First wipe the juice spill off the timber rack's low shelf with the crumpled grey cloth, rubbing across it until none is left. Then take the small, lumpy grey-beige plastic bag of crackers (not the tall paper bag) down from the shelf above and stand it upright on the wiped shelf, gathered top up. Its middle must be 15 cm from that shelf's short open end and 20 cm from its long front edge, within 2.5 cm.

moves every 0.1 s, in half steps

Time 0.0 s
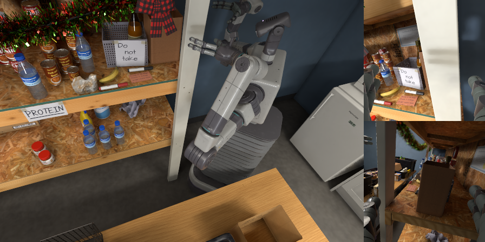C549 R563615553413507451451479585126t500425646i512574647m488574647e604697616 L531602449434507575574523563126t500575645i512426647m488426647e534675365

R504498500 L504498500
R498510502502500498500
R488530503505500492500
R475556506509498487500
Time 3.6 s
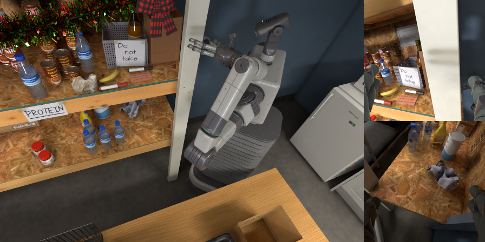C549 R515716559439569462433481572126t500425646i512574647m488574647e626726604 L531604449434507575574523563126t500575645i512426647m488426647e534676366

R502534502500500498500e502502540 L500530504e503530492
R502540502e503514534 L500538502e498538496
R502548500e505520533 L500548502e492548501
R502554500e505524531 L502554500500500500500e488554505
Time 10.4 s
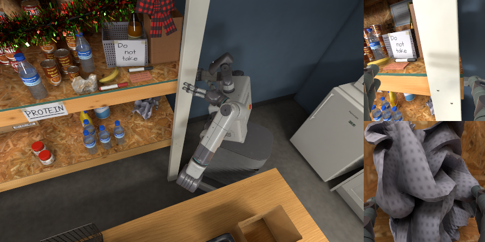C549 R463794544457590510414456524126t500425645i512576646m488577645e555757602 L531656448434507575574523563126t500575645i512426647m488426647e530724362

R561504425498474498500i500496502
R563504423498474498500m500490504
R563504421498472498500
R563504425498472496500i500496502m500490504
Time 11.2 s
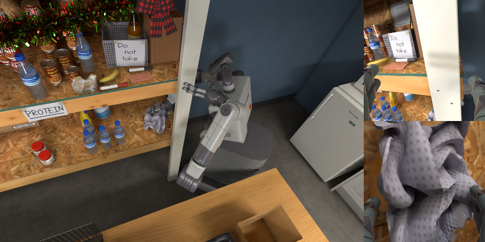C549 R485795515455589495411455493126t500425645i512574646m488575646e555760600 L531656448434507575574523563126t500575645i512426647m488426647e530724362

R524504474i500496502m500490504
Rm500490504
Rm500490504
R506502499500496496500
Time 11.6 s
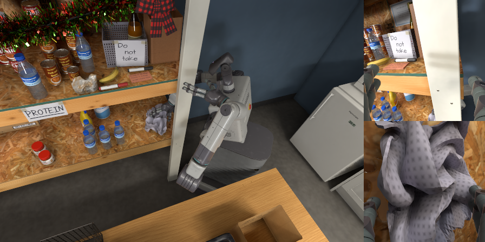C549 R486795513455589494411455492126t500425646i512573647m488574647e555761599 L531656448434507575574523563126t500575645i512426647m488426647e530724362

Rm500490503
hold
hold
R506504503i500498501
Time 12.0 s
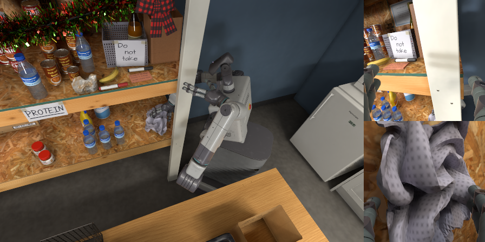C549 R487795513456589493411455490126t500425646i512572647m488572647e554761599 L531656448434507575574523563126t500575645i512426647m488426647e530724362

R510504521m500493502
R517504536i500499500
R519504530i500499500
R522504506m500494503
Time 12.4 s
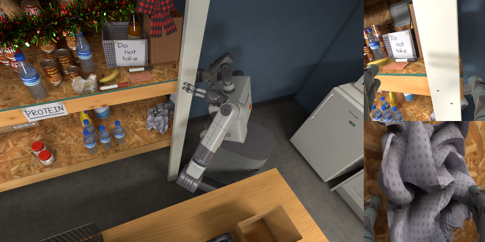C549 R489795517456589493411455490126t500425646i512573647m488573647e557761603 L531656449434507575574523563126t500575645i512426647m488426647e530724362

R520504476i500499500
R522502456i500499500m500493503
R521502468
R520504496i500499501
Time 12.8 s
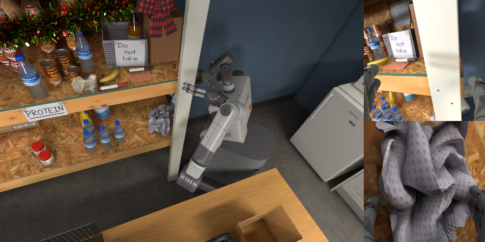C549 R492796512456589493411455490126t500425646i512573646m488574647e555761600 L531656448434507575574523563126t500575645i512426647m488426647e530724362

R519504532
R520502548i500499501
R519502534m500491503
R520504504
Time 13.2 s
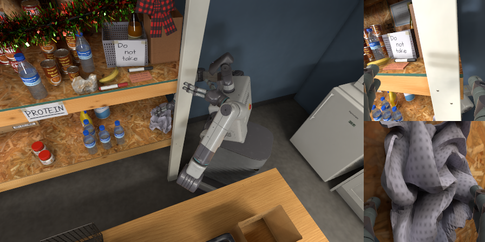C549 R495796518456589493411455490126t500425645i512575647m488575646e560761606 L531656449434507575574523563126t500575645i512426647m488426647e530724362

R520504478
R521502468m500490503
R514502475i500498501
hold
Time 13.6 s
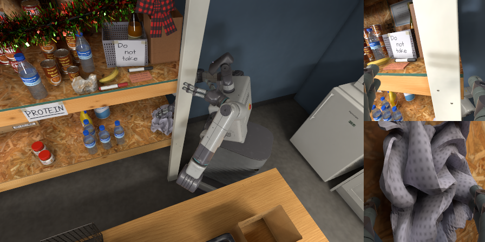C549 R498796513456589493411455491126t500425645i512574647m488574646e558761603 L531656448434507575574523563126t500575645i512426647m488426647e530724362

Ri500498500
hold
hold
R510500499500500496500
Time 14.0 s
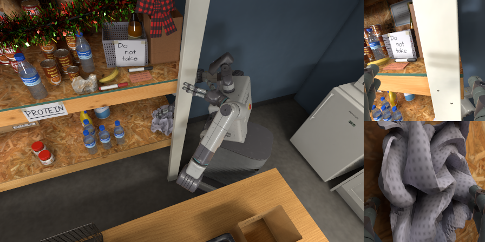C549 R498796513456589493411455491126t500425645i512573647m488573647e558761603 L531656448434507575574523563126t500575645i512426647m488426647e530724362

R522500500501500492500
R516500499501500490500
R484500501501498490500
R452502500501498490500
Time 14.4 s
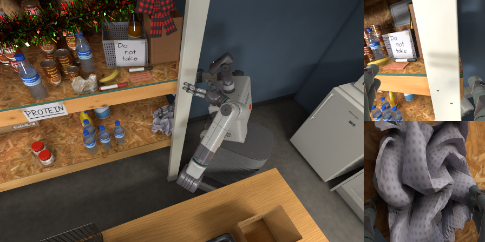C549 R497796513460591494409460490126t500425645i512573647m488571647e557761602 L531656448434507575574523563126t500575645i512426647m488426647e530724362

R432504500501500490500i500500501
R446504499501500492500i500501500m500497501
R482506502501500494500
R526506504m500497502
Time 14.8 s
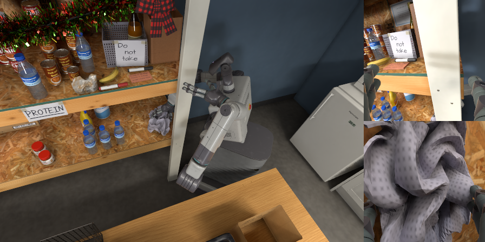C549 R489797513463593494408463490126t500425645i512574647m488573647e553759598 L531656448434507575574523563126t500575645i512426647m488426647e530724362

R562504504m500497502
R572500504
R554498503500500496500m500492503
R516498503
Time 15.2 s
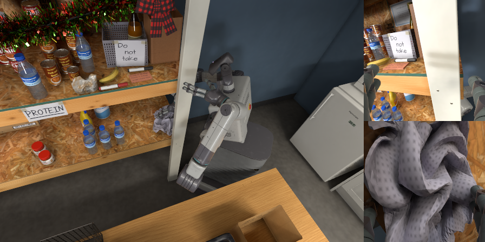C549 R500797513464593494408463490126t500425645i512575646m488575646e556760602 L531656449434507575574523563126t500575645i512426647m488426647e530724362

R469502505m500492503
R433506506
R411508508
R413510508
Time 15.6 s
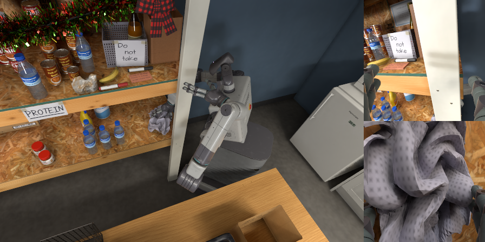C549 R486797514463593494408463490126t500424645i512574646m488573647e553758599 L531656448434507575574523563126t500575645i512426647m488426647e530724362

R427512508
R451512506m500495502
R478510504m500494502
hold
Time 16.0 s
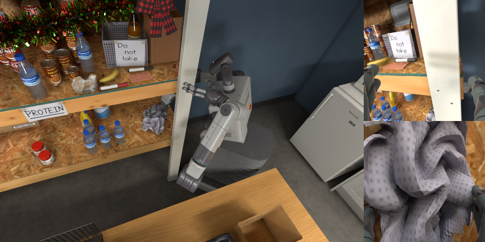C549 R478798515463593494408462490126t500424645i512575646m488574646e551757596 L531656448434507575574523563126t500575645i512426647m488426647e530724362

R500506504
hold
Rt500501501
R502504504m500493503
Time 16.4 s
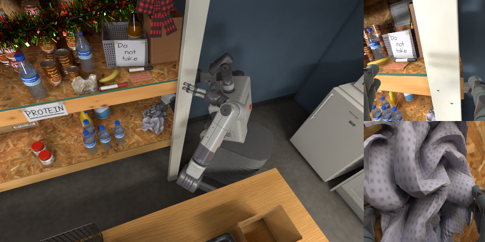C549 R478798515463593494408463490126t500425645i512575646m488575646e551757596 L531656448434507575574523563126t500575645i512426647m488426647e530724362

R491504515500506496500i500498501
R477504532500512496500t500501500
R461506551501520494500m500492503
R452506562501526494500
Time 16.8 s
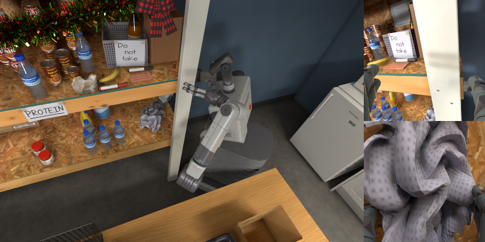C549 R472798521463593497407463498126t500426646i512575646m488575646e551756597 L531656448434507575574523563126t500575645i512426647m488426647e530724362

R446506567500530496500
R446506569500530496500
R446506569498528496500m500492503
R444508569498528496500i500497501
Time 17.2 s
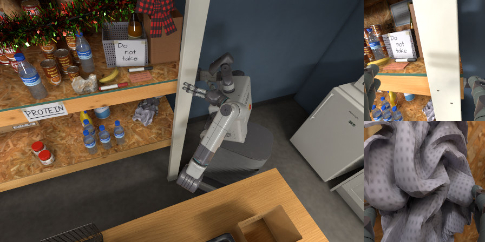C549 R460798534463593504408463516126t500425646i512574647m488575646e550753597 L531656448434507575574523563126t500575645i512426647m488426647e530724362

R446508569501530494500m500492503
R448508568501530494500
R448508570498528496500
R450508568498528496500m500491503
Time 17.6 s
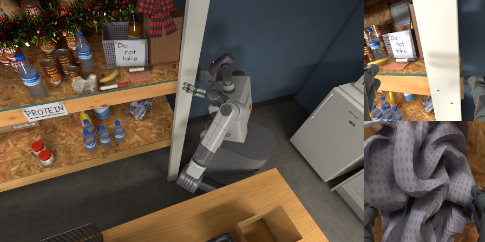C549 R449798547465593511413463532126t500425645i512574647m488574646e547750594 L531656448434507575574523563126t500575645i512426647m488426647e530724362

R457508558498524496500
R468508545498520496500
R481508530
R495508516498506496500t500501500
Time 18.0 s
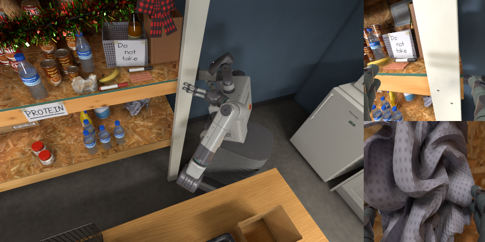C549 R443799554467593515416464541126t500424645i512574647m488574647e545748591 L531656448434507575574523563126t500575645i512426647m488426647e530724362

hold
hold
Rt500502501i500499500m500493503
R503506506 L500498502t500498500i500502500m500502500
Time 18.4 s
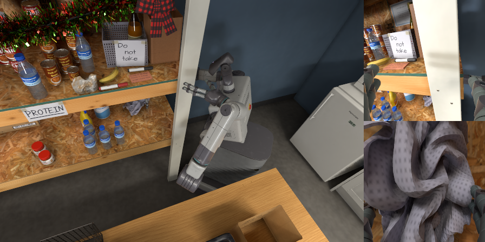C549 R443799554467593515417464542126t500424645i512573647m488573647e545747591 L531656448434507575574523563126t500575645i512426647m488426647e530724362

R510492503 L482498500500494498500t500493500i500507500m500507500
R516472499t500502501m500493503 L458498498501486494500t500488500i500512500m500512500
R523444494i500500501 L430496498501478488500t500489500i500511500m500511500
R529420489t500499500i500501500m500498501 L412496494503470486500t500491500i500510500m500510500
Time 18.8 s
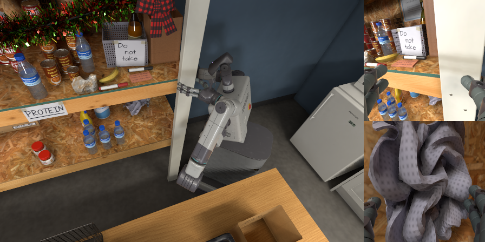C549 R445792554468594515416465542126t500426646i512573647m488568649e545746593 L519656448427511567568518571107t500562646i512439647m488439647e531723362

R544412484496498502500t500499500m500503499 L398496493503466484500t500494500i500504500m500504500
R558422485490496501500m500506498 L394496493501464484500t500501500i500501500m500501500
R573438486482494504500m500505498e534514551 L390496496501464484500t500496502i500508501m500508501
R585456488475492506500 L392496496503464486500t500502500i500501500m500501500
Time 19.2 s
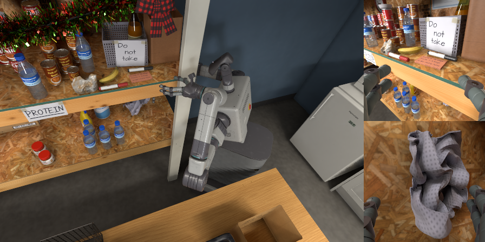C549 R458777550465594505416466543126t500425646i512574647m488573648e550743602 L496656445414519547549510586097t500559647i512445647m488445647e536717360

R593470488473490508500m500502499 L390498496503466486500t500497500i500502500m500502500
R596474486471488507500 L392498496501466486500t500487500i500508500m500508500
R600478487469486507500 L388498498501468486500t500500499i500499499m500499499
R598478487469488507500 L389498502503470488500t500503499
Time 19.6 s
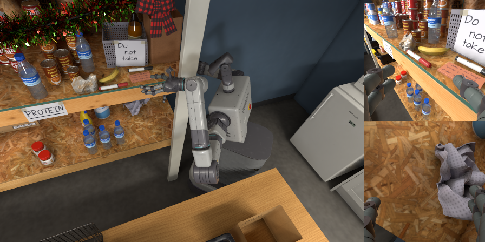C549 R478772547460590483414470542126t500425646i512574647m488574647e564751616 L472656444408528526529504596090t500554646i512447647m488447647e546702359

R589480488471488507500 L389500506503474488500t500506499e515406533
R583482487473488508500 L387502506503474488500i500497500m500497500
R565486492480492504500e556532523 L391502508501478490500
R549488494484494503500e541524514 L391502510501480492500
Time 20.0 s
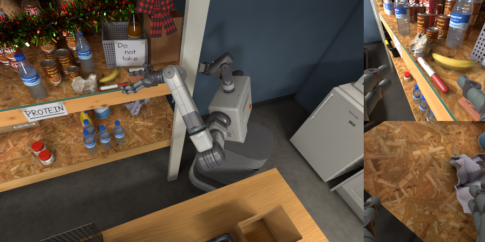C549 R493768544458584466413473541126t500425646i512574647m488574647e578757624 L448657445407536510511502599098t500558646i512443647m488443647e548683368

R529492495490496501500 L392502512503480494500
L398502513503482494500
L417500513501486494500
L441500509500490496500
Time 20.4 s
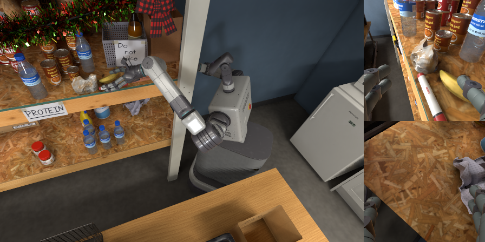C549 R495768544458583462412474541126t500425646i512574647m488574647e581759625 L428658447409541499499501600098t500558646i512443647m488443647e542669381

L469498505
R504496500 L492496501
hold
hold
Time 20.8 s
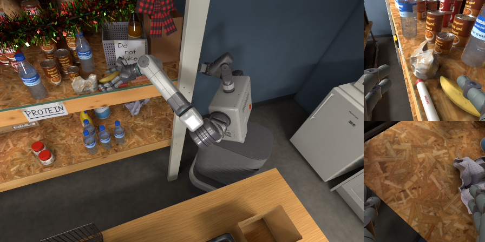C549 R495768544458583463412474540126t500425646i512574647m488574647e581759625 L426658447409541498498500600098t500558646i512443647m488443647e540667384

hold
hold
L504496500
R500498500 L506494501
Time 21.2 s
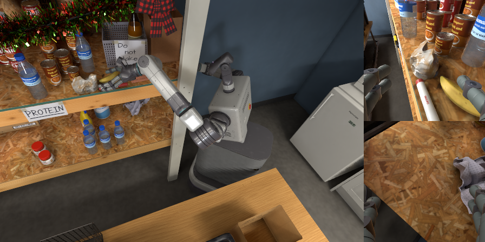C549 R495768544458583463412474540126t500425646i512574647m488574647e581759625 L425658447409541498498500600098t500558646i512443647m488443647e540667384

hold
hold
L504496500
hold
